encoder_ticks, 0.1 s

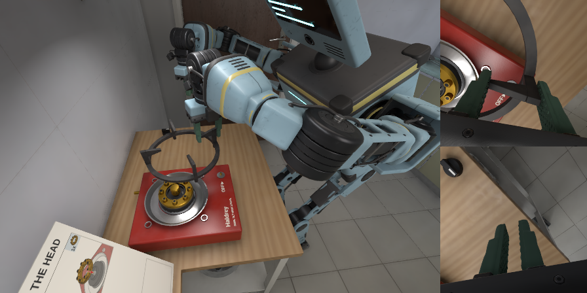R joints 141 58 -93 102 -76 102 -93, 492 -330 1018, -1 -1 -100, -66 -75 1, 14. L joints 138 11 -88 83 105 -98 -10, 509 7 1033, 2 1 -100, -99 -12 -2, 53. Torso joints 358. Base. Camera 627 474 1415, -24 -71 -67, -94 33 -2
3655,2711,985,3211,1180,3210,984,14,3622,2176,1052,2991,3247,935,1933,53,358,0,0,2048

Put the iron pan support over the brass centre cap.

3656,2712,986,3212,1180,3211,985,14,3624,2206,1022,2950,3233,945,2019,43,357,0,0,2048
